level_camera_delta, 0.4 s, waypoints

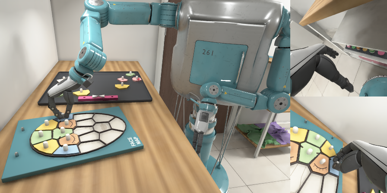R -260 342 564, 0 100 -1, -100 0 -7, 4, tips 15 37 124, 24 55 125, 6 57 125. L 250 500 662, 4 99 12, 31 -13 94, 96, tips 15 12 123, 21 -106 124, 4 -106 125. Base. Camera 1181, 2 42 91, 100 -6 0

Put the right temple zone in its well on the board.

R500499500500500500501t500499500i500501500m500501500 L500500500 B500500500
